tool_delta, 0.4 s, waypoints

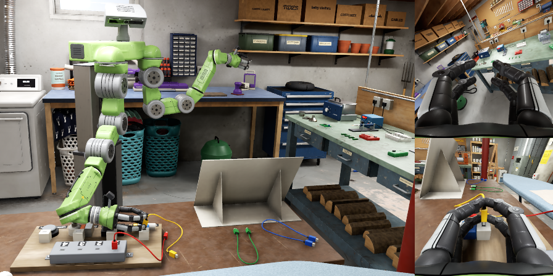R -202 634 1209, 99 11 7, 7 -8 -99, 0, tips 19 -3 146, 18 6 146, -18 10 146, -18 -11 145. L 237 140 2292, 75 10 65, 53 48 -70, 29, tips 18 23 147, 18 -23 146, -18 -23 146, -18 23 146. Base. Camera 726, 1 26 97, 100 -4 0

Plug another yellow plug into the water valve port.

R499500501500500500501t499531477i500459469m500459471r500540471 L500500500 B500500500
